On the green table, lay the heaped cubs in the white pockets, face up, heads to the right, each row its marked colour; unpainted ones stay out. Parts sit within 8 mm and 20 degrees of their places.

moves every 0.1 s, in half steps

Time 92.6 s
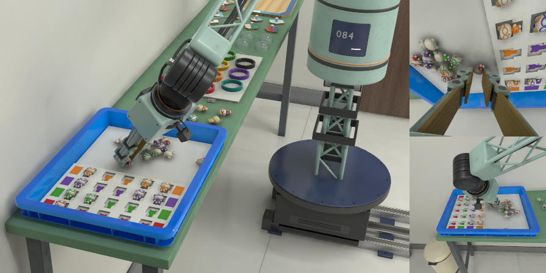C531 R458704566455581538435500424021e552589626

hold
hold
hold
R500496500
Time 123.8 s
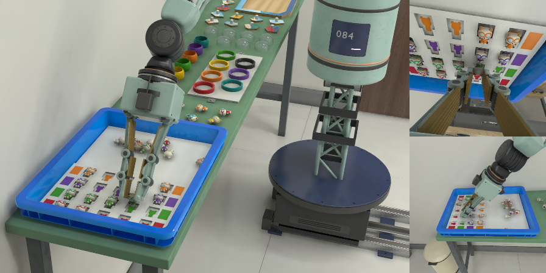C531 R465701526481578441595501470021e538557644

R506506517
R500502502
R494496485
R490492463
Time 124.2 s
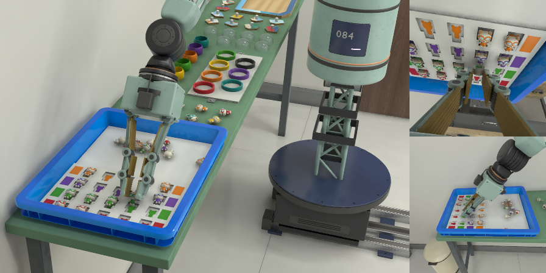C531 R465701527481578441595500470021e538557645

R486490451
R487496457
R491504475
R499508494
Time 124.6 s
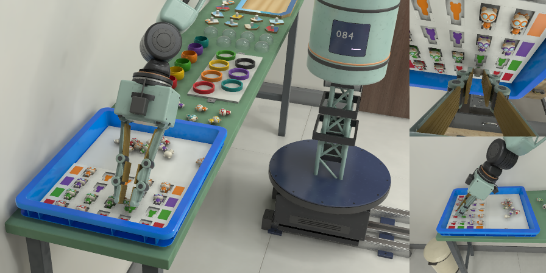C531 R463700519482579442596500470021e538563642

R503514506
R505514511
R503514510
R503512510
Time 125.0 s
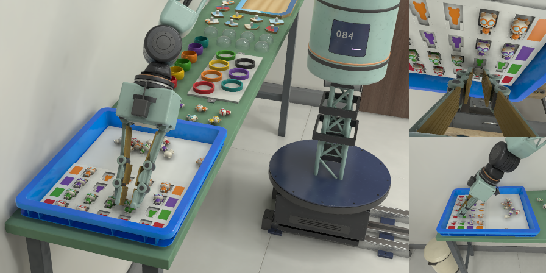C531 R463702521481579441595500470021e538563642

R503510510
hold
hold
R500500502
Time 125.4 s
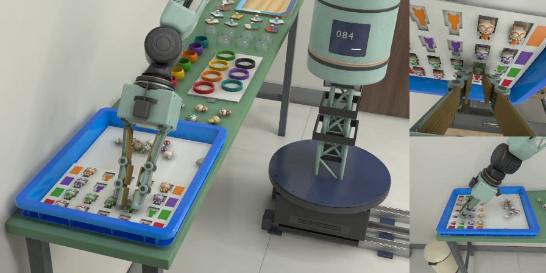C531 R464704522481578441595500470021e538562642

hold
hold
R500500500500500500516
hold
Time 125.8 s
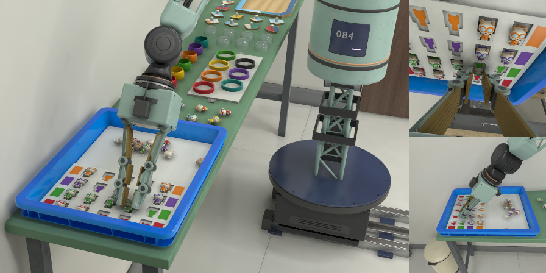C531 R464704522481579441595500470021e538562643

hold
hold
R500498500
R500482500
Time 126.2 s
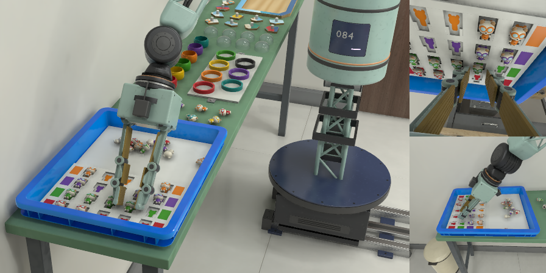C531 R464703522481579441595500470037e538562643

R500462504502496502500
R497454527512476515500
R492462555525452527500
R488474570532434536500
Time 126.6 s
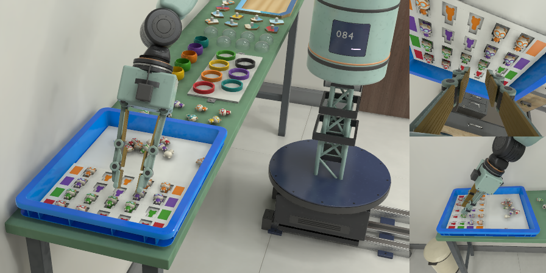C531 R463696527482581444598512487037e538554646

R487482574537426538500
R488492572538420536500
R490496570538418534500
R490498566536416530500
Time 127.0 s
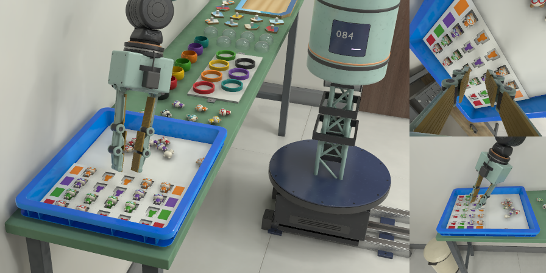C531 R461693543487590458578535552037e536549650

R489498564536416528500
R487500562535414524500
R489504562535412522500
R489506562532410518500
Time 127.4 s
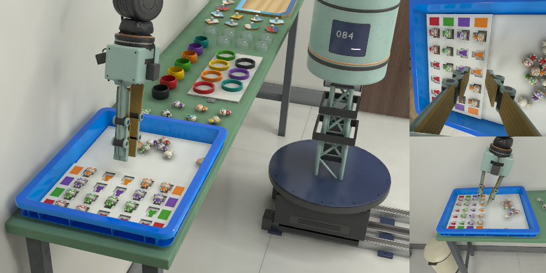C531 R459693556492596473525528593037e534549652

R491508563532410514500
R490510566529408511500
R488514568529410507500
R488520570527412503500
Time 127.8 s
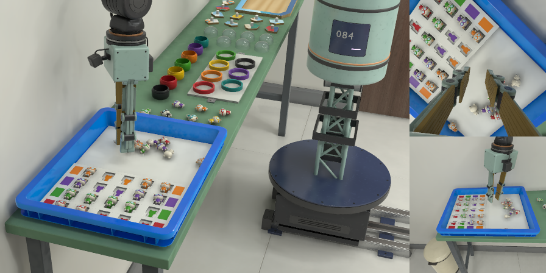C531 R456695570497599489462509592037e531552653

R488524568524418501500
R492528555520436500500
R494526539514456498500
R498518520508478499500
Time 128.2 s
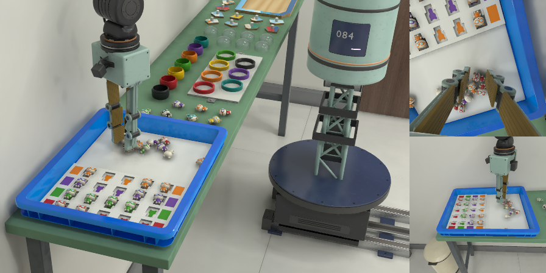C531 R455700580500600499427501569037e528557654

R499508508504492500500
hold
hold
hold
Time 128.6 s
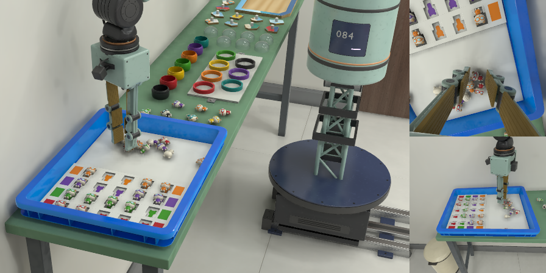C531 R455700580500600500426500568037e528558653

hold
R500510500
R500518500
R498520500
R500516500
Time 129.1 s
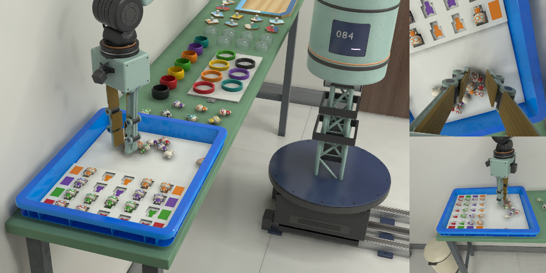C531 R455703580500600500426500568037e527561653

R500512500
R500512500
R500508500
R500502500500500500492
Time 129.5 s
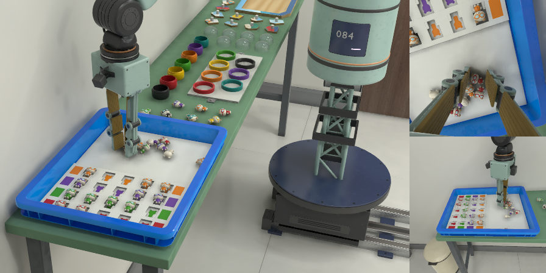C531 R455705580500600500426500568037e527562653

hold
hold
hold
R500496500
R500478500
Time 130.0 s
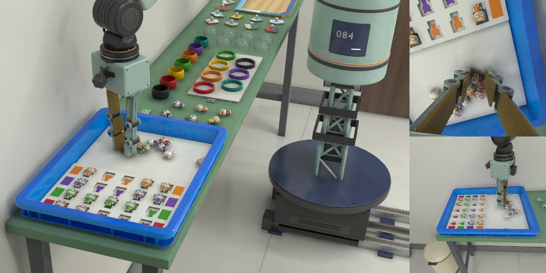C531 R455705580500600500426500568031e527562653

R500460496500496500500
R498456482500466500500
R496468464500434500500
R492488453500416500500
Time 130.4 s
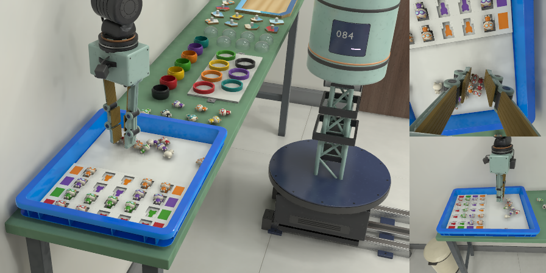C531 R454697577500600500413500550031e528560652

R492502453500410500500
R495522460500426500500
R497540474500450500500
R499546488498474502500
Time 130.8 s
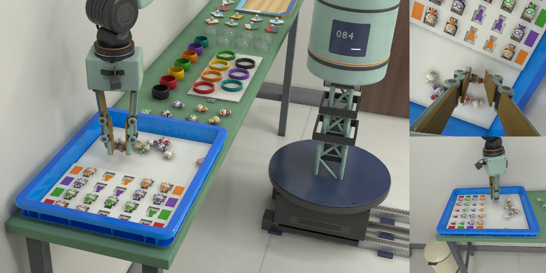C531 R453700569501600501400501500031e528572648

R498538496
R500516500
R500506500498502500506
hold
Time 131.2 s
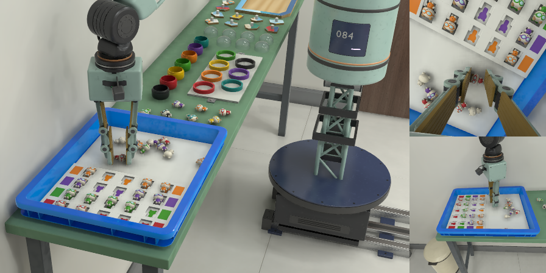C531 R453705568500600500400500496031e528575647

R500500500500500500500
R500488500
R500470500
R500464500500518504500
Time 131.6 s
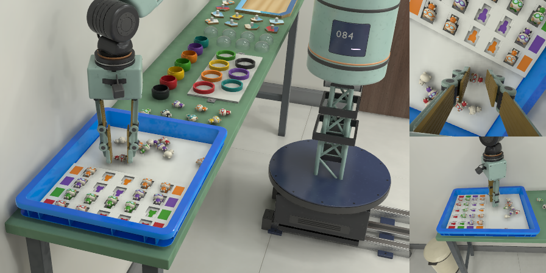C531 R453703568500600500400500496038e528573648

R500476500501548508500
R502490500499568512493
R504496502499572512500
R504494502498572514500
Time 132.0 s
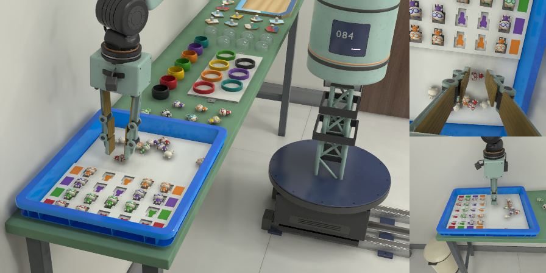C531 R453699569493600501407493537031e531565647

R504496502496572515500
R502498504494570515500
R500496504494570515500
R502500504491568513500
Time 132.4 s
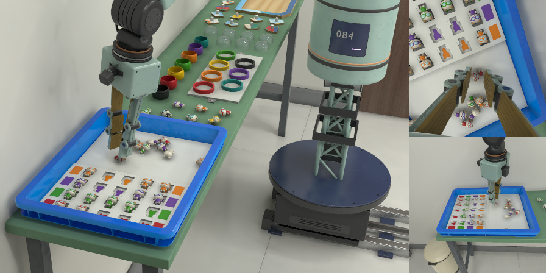C531 R454698569484599502439488578031e535559646

R504502504489568513500
R502500504488568516500
R502500502488568516500
R502502504488566516500
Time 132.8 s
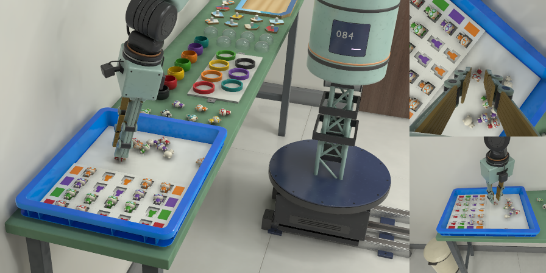C531 R454699570476597504484492598031e539555644

R502502504487556514500
R502502504489544511500
R500500502493526507500
hold
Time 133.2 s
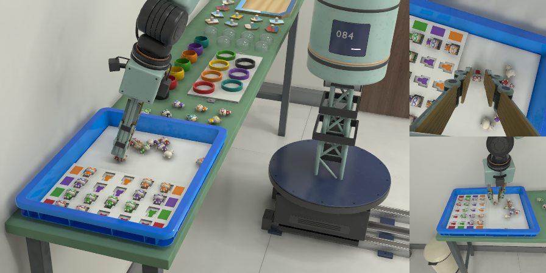C531 R455699570470595505515500599031e542553643

R500500500500502500500
hold
hold
R496510500500498500500
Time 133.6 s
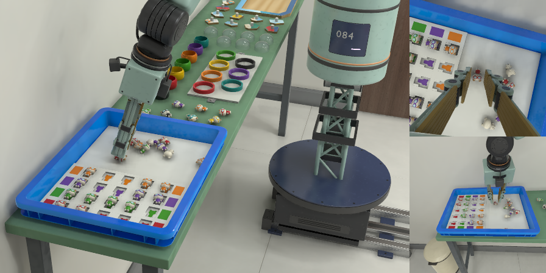C531 R455699570470595505517500598031e542554643

R494522501500496500500
R492528501502496500500
R494524501
R496514500500498500500
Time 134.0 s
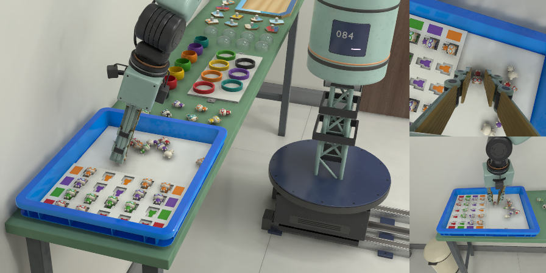C531 R453704571470595506515499599031e540558642

R498506500498500500488
hold
hold
hold
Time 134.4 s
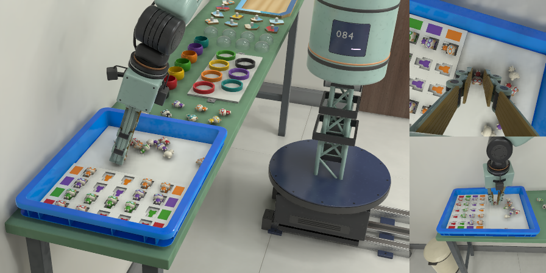C531 R453705571470595505515500599021e540558643

R500498500
R500482500
R500460498500498500500
R498446470500480498500
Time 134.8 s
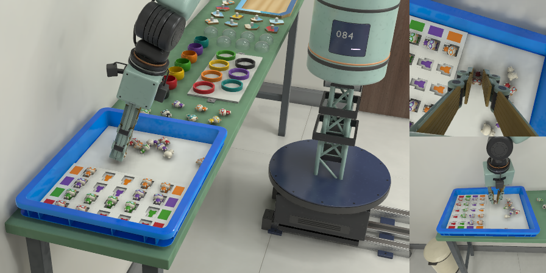C531 R453701570470595504515500599021e541555643

R495450436497458494500
R494470414497444494500
R492484414496438496500
R494496416494436499500
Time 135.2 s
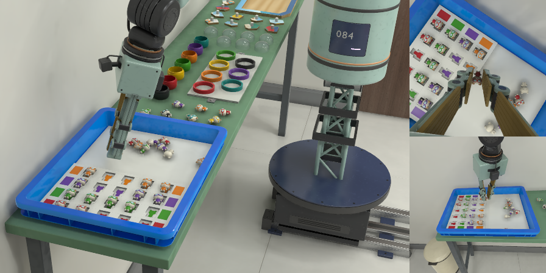C531 R452693556473596494480501598021e540557643

R491500421490436501500
R491500425488436503500
R493504424487436506500
R493506422487436508500
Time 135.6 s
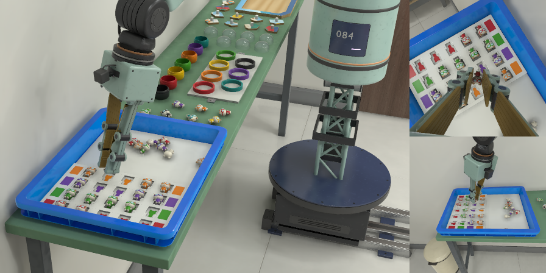C531 R451693540478595478439504579021e538565642

R493510420485438510500
R492518412484436514500
R491524406484436516500
R492526418486450514500
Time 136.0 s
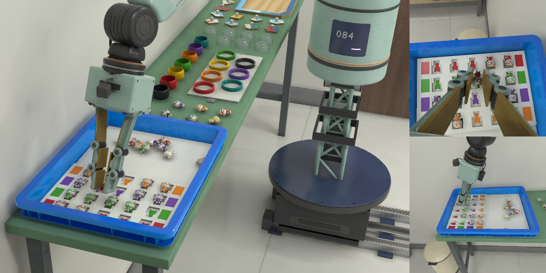C531 R450696523484592463410502544021e535581640

R495528440487468512500
R496516468489484507500
R498506486
hold
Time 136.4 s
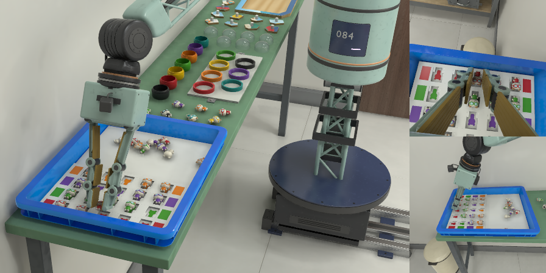C531 R449699515486589457405499530021e534591639

hold
R498512500496498500500
R498522502496498498500
R498526502
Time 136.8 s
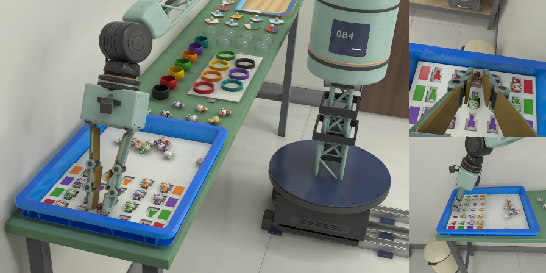C531 R449701515486588455404500530021e533591639

R500520500
hold
R500502500500500500516
hold
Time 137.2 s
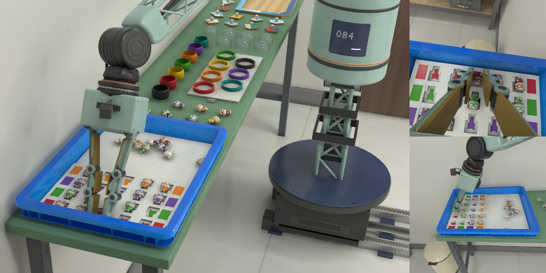C531 R449704515486588454404501530021e533593639

hold
hold
hold
hold
R498500500
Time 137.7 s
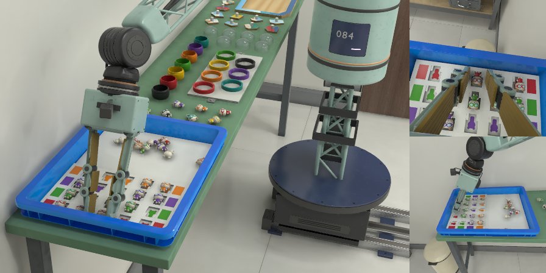C531 R449703515486588454404501530037e533593639

R500482500
R501462506502498502500
R506450538509488505500
R511460575515478506500
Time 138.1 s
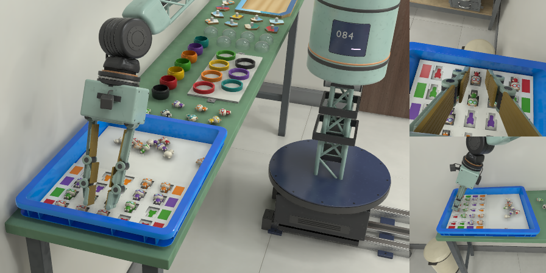C531 R449698517486588455404498526037e533584640

R514472603521466510500
R517482615527456509500
R520492617531450508500
R516496619533446508500
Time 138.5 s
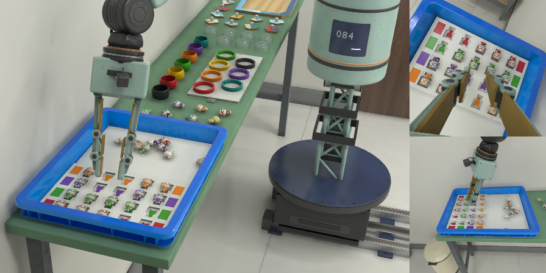C531 R452694537489592463401489502037e532562647

R518500621535444506500
R518502617534442502500
R518508617534442500500
R516512619532444498500
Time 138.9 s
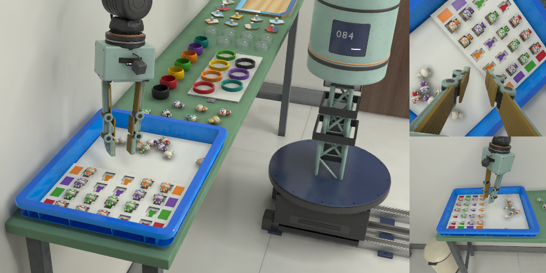C531 R456694564495598482411488456037e531552653

R516520617530450497500
R517526611526456495500
R512530585520466496500
R509526561516478496500
